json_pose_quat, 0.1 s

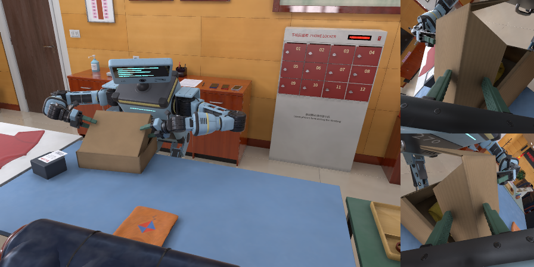R 399 -180 935, -33 87 -36, 40 48 78, 58. L 367 120 925, -8 -93 -37, -50 36 -79, 57. Base. Camera 1577 818 1536, -87 -28 -41, -32 95 1
{"right": {"position": [0.399, -0.180, 0.935], "rotation": [0.254, -0.087, -0.821, -0.504], "gripper": 0.058}, "left": {"position": [0.367, 0.120, 0.925], "rotation": [0.177, 0.194, -0.805, 0.533], "gripper": 0.057}, "base": [0.000, 0.000, 0.000]}

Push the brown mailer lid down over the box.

{"right": {"position": [0.395, -0.181, 0.930], "rotation": [0.248, -0.072, -0.824, -0.504]}, "left": {"position": [0.363, 0.118, 0.916], "rotation": [0.162, 0.199, -0.804, 0.536]}}
